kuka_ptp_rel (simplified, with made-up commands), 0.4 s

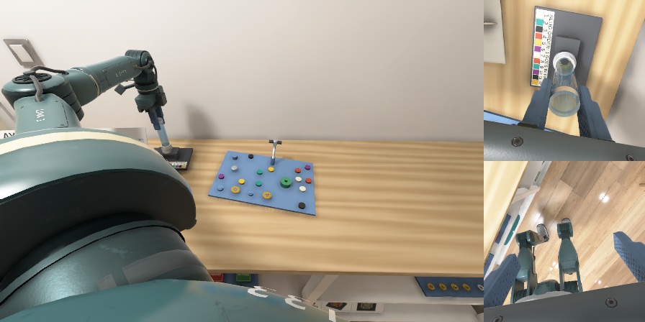R joints 135 46 -106 109 -55 97 -119, 372 -188 396, 0 0 -100, 0 -100 0, 110. L joints 32 90 -35 57 -88 87 98, 308 721 172, 0 0 -100, 75 66 0, 29. Torso joints 400. Base. Head 46 42. Camera 87 60 555, 52 54 -67, 72 -69 0

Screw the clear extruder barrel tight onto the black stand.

L: PTP_REL {A1 -0.77, A2 0.38, A3 0.15, A4 0.10, A5 0.93, A6 -0.55, A7 -41.53}
L: GRIP(0.4)
